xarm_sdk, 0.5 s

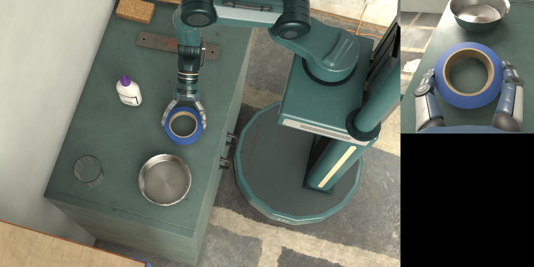R 412 209 29, -14 81 -57, 99 17 0, 104, tips 0 -58 123, 10 61 123, -10 60 123. Camera 209 735 1648, 9 -30 -95, -96 -27 0
arm.set_servo_cartesian([412.3, 208.6, 28.5, 179.6, -55.1, 100.2])
arm.set_gripper_position(836)
arm.move_thumb(0.0, -58.0, 122.9)
arm.move_index(9.7, 60.9, 123.3)
arm.move_middle(-9.7, 60.2, 123.1)

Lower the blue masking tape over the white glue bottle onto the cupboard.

arm.set_servo_cartesian([433.4, 203.5, 120.3, 180.3, -54.9, 93.4])
arm.set_gripper_position(717)
arm.move_thumb(0.0, -28.7, 126.2)
arm.move_index(9.7, 34.3, 128.1)
arm.move_middle(-9.7, 35.7, 128.8)
